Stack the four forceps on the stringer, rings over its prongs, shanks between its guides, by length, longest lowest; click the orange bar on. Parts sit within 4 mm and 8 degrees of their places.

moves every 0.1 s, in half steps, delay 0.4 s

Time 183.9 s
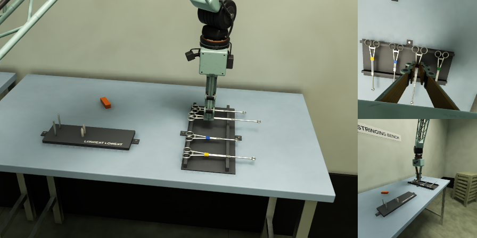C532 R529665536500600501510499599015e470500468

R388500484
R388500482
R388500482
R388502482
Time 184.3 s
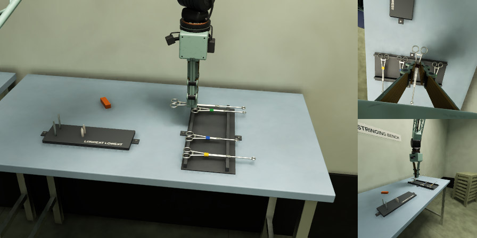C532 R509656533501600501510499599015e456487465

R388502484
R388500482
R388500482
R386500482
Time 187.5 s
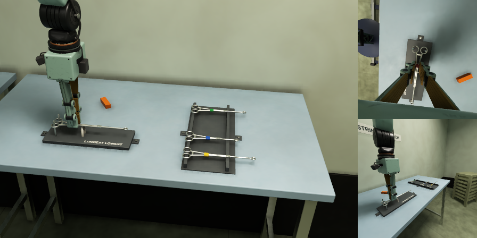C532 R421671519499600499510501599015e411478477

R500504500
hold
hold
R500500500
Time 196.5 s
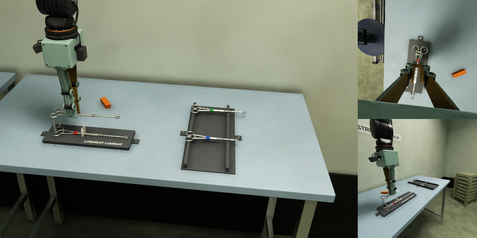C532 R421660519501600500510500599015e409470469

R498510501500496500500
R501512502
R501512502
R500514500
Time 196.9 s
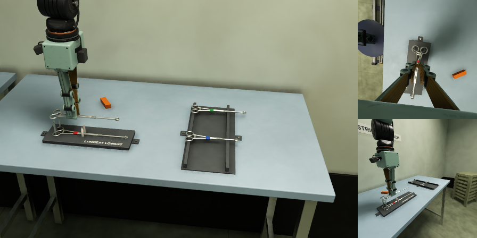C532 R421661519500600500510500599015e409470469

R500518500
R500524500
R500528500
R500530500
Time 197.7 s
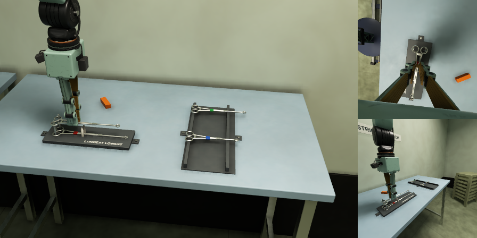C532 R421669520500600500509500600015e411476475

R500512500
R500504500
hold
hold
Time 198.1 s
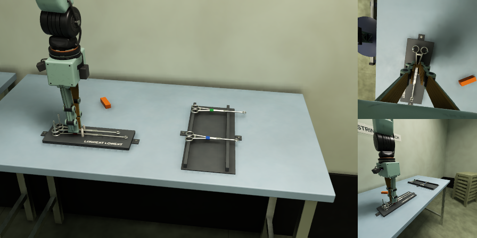C532 R421675519500600500509500600015e412480479

R500500500500500500520
hold
hold
hold
hold
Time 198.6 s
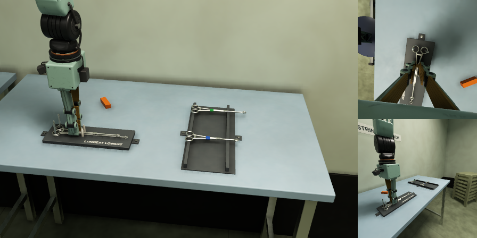C532 R421676519500600500509500600015e412481480

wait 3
R500482500
R503460501
R512432504
R530420510
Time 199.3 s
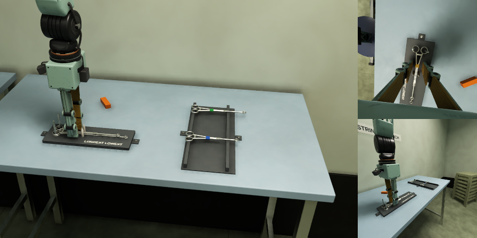C532 R421676519500600500509500600035e412481480

R559436520
R589464530
R604490536
R606498536
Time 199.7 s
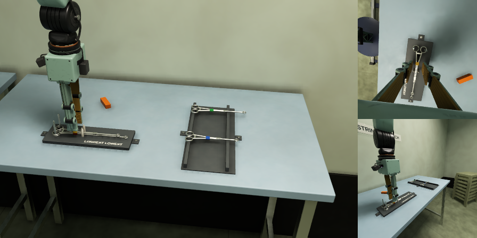C532 R423666520500600500509500600035e411472471

R606504536
R606504536
R608502535
R608502535
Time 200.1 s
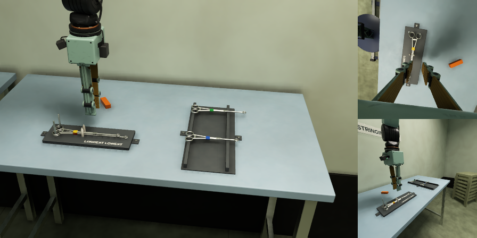C532 R442658526499600500509501600035e423474469

R606504536
R606504536502502495500
R606504536
R608504535
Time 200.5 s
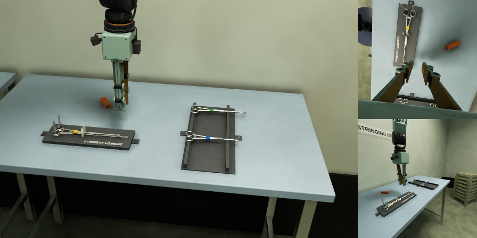C532 R464658534498600499509501600035e436481471

R606504536
R606504536
R606504536
R608504535
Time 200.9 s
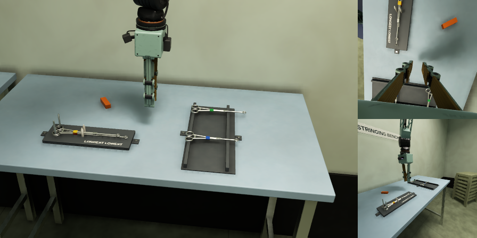C532 R487658542498600499509501600035e448489473

R606506536
R604512535
R592530531
R572544525
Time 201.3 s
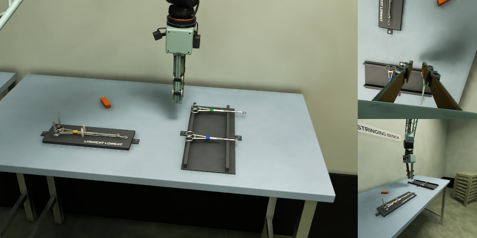C532 R510659550499600499509501600035e461501476

R543546516
R517536506
R505518502
R501506502
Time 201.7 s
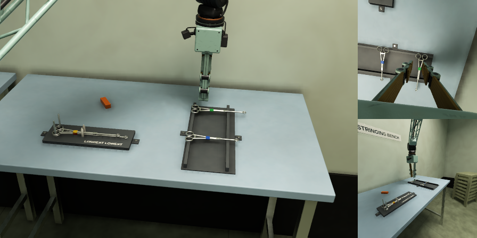C532 R530662556498600498509502600035e472516479

hold
hold
R499508498
R499516498
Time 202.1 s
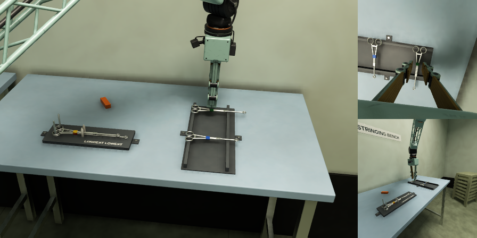C532 R534668558500600499509501600035e473519481

R500526500
R500530500
R500526500
R500516500
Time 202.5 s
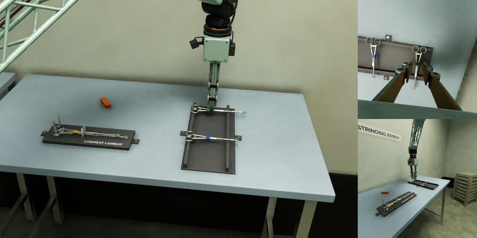C532 R534669558500600500509500600035e473519481

hold
hold
hold
R500500500500498500465
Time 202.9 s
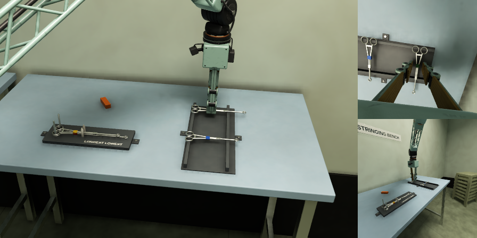C532 R534675558500600500509500600035e474523482

hold
hold
hold
hold
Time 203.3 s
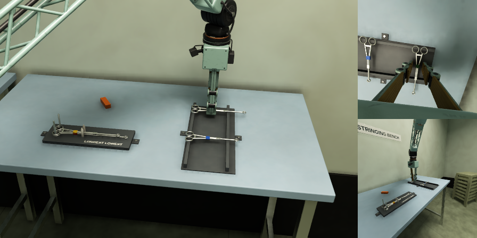C532 R534675558500600500509500600035e474523482

hold
hold
hold
R500484500
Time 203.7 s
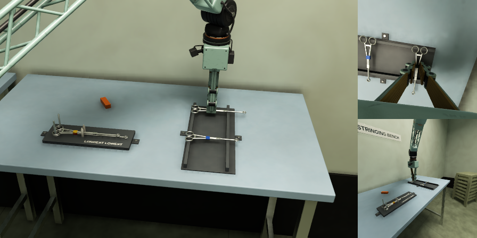C532 R534675558500600500509500600015e474523482

R497464499
R488434496
R473418491
R445426481
R418448472
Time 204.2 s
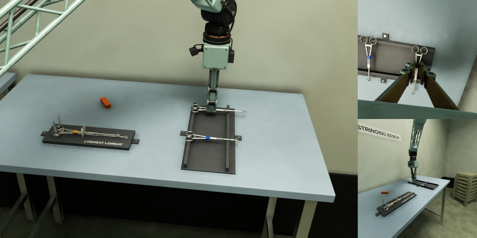C532 R534672558500600500509500600015e474520481

R401474468
R396490465497502503500
R396500464
R394502464
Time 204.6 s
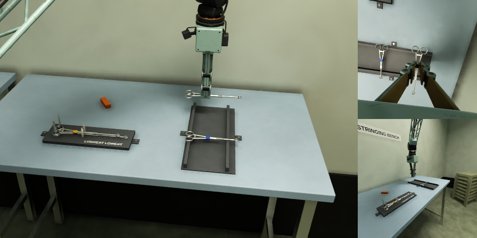C532 R523657554501600501509499600015e465504476

R394500464
R394500466
R396500464
R396500464
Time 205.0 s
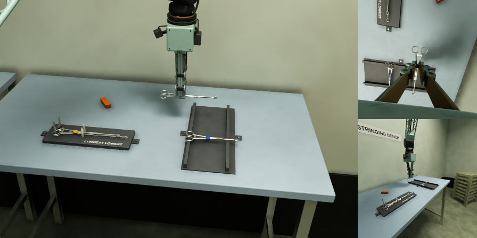C532 R500656546501600501510498600015e452491472

R394500464
R394500464
R396500465497500503500
R396502465
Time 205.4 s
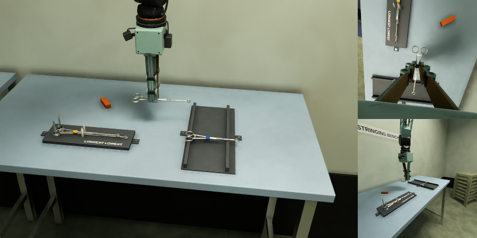C532 R478656539501600501510499600015e440482470

R394500466
R394500464
R396500464
R398504465
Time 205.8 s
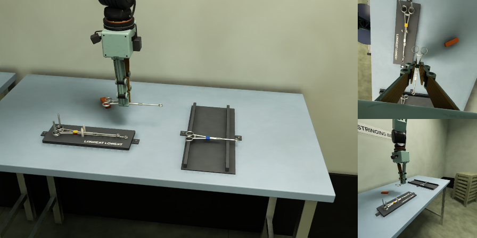C532 R455656531502600501510499600015e427474468

R409508471
R425516478
R451522485
R477522492
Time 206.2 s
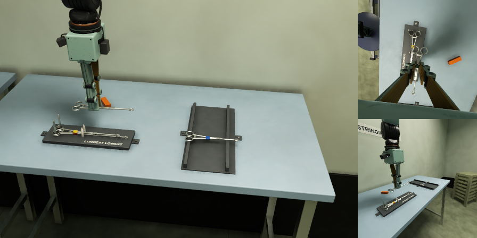C532 R432656523502600501510499600015e414469466

R495514498
hold
R501500502
R499500503500502500500
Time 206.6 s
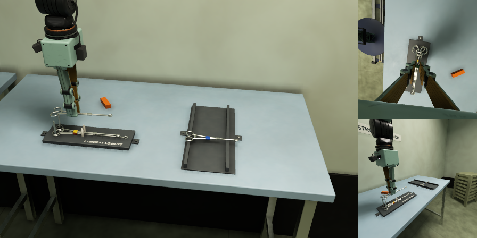C532 R421660519501600500510500600015e408469468

hold
hold
R500506500500498500500
R500512500
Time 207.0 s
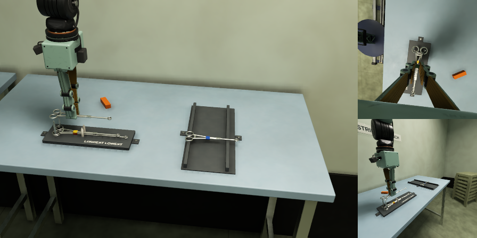C532 R421661519500600500510500599015e409470469

R500514500
R500512500
R500514500
R500518500
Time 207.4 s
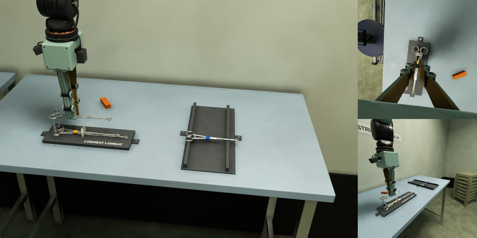C532 R421662519500600500510500600015e409471470

R500526500
R500534500
R500540500502500499500
R500538500
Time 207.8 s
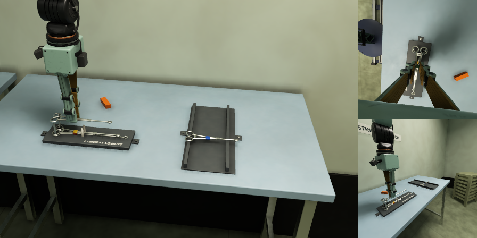C532 R421665519500600500510500600015e410473472

R500526500
R500514500
hold
hold
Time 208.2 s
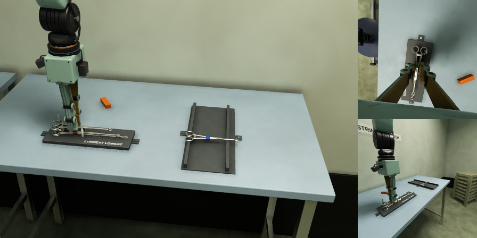C532 R421673519500600500510500600015e411479478

R500500500500500500520
hold
hold
hold
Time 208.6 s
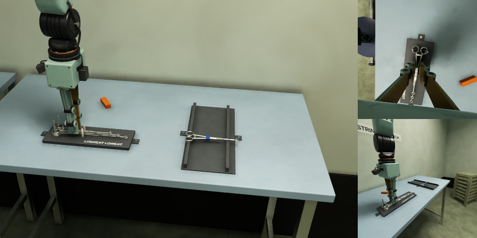C532 R421675519500600500510500600015e411480479

hold
hold
R500482500
R502462499
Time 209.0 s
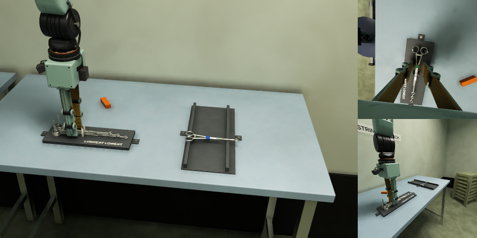C532 R421675519500600500510500600035e411480479

R516434498
R536422499
R569438495
R595470495
R610494496
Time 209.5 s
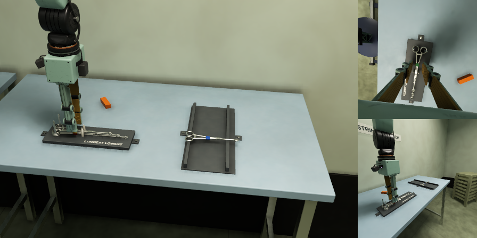C532 R422667519500600501510499600035e411474473

R611500493
R614502494
R614502494
R613502492
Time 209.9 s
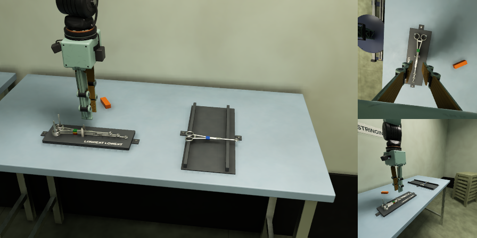C532 R440658518499600501510500600035e421470465

R614502494
R614502494
R611502493
R611504493
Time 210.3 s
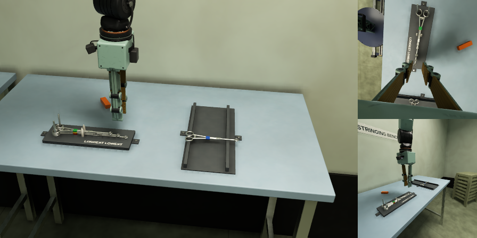C532 R464658517498600500510500600035e436473462

R614504494
R614502494499502496500
R614504494
R614506494
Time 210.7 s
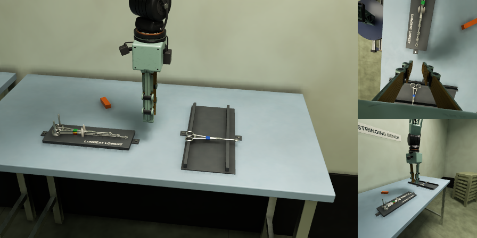C532 R488659516498600500510500600035e450478460

R609512492
R595528495
R576544496
R546544497
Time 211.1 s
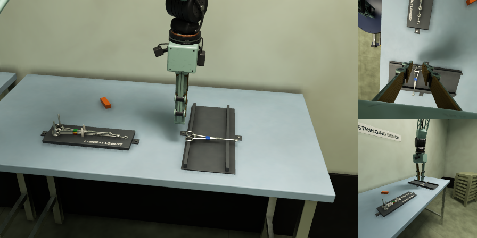C532 R512659515498600499510501599035e463485458

R521534498
R504518499
hold
hold
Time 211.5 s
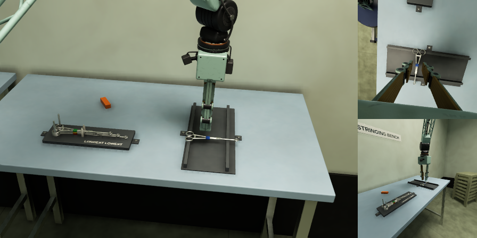C532 R528666514498600499511501599035e474494458

hold
R501508502
R498516501
R498526501
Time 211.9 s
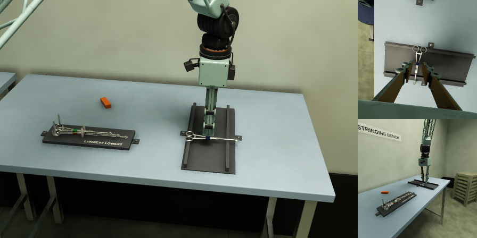C532 R528668514500600500510500599035e474495459

R498530501
R501524502
R500516500
hold
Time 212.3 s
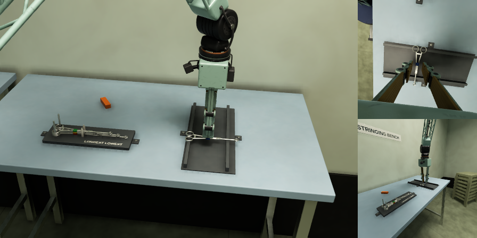C532 R528672514500600499510501599035e475497460

R500502500
hold
hold
R500500500500500500465
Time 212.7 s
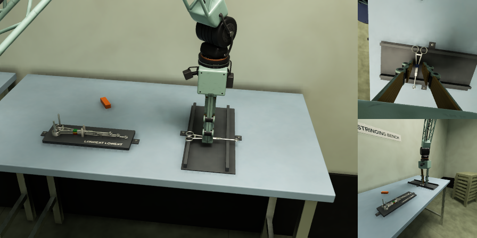C532 R528675514500600500510501599035e476499461

hold
hold
hold
hold
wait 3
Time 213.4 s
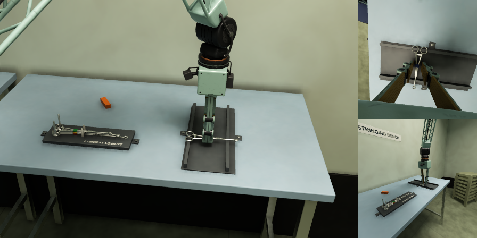C532 R528675514500600500510500599017e476499461

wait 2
R500484500
R498464501
R487436501
R471420503
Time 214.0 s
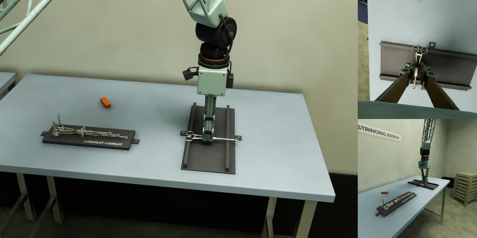C532 R528675514500600500510500599015e476499461

R441424502
R415446503
R399474505
R391492506
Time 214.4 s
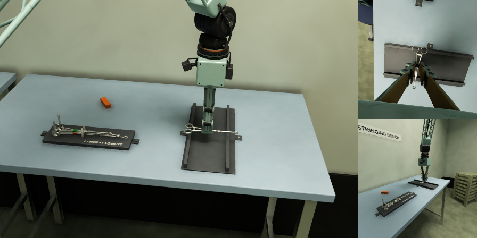C532 R525663514500600500511500599015e471490457

R389502507
R388500505
R389500503
R388502505
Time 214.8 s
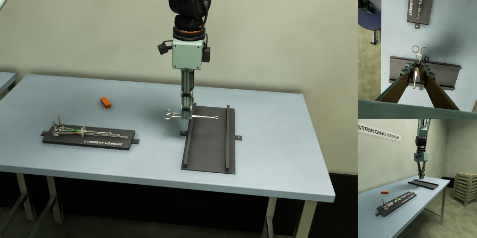C532 R505656515502600500511500599015e457480457

R388502505
R388500505
R388500505
R389500507
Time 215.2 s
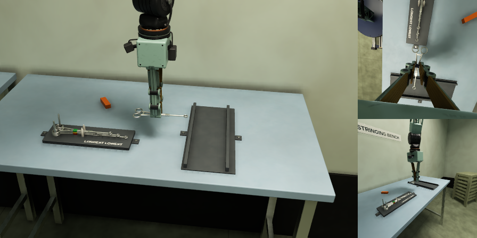C532 R481656516502600500510500599015e443474459

R389502507
R391502506
R390502504
R391502506
